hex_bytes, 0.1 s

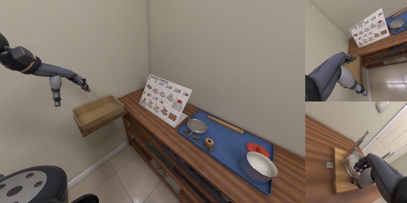R 696 554 -121, 32 94 8, 91 -33 23, 24, tips 15 27 125, 21 66 125, 4 65 125, -13 66 122, -27 67 109. L -310 213 341, 0 100 0, -42 0 -91, 96, tips 15 12 123, 21 -106 124, 4 -106 125, -13 -107 122, -28 -104 102. Base. Head 25 35. Camera 1446, 0 58 82, 100 0 0

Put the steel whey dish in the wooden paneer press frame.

7FA8287848208037E3BEA800800800800800800800800800800800800800800800800800800800800800000800800800800800800800800800800800800800800800800800800800800
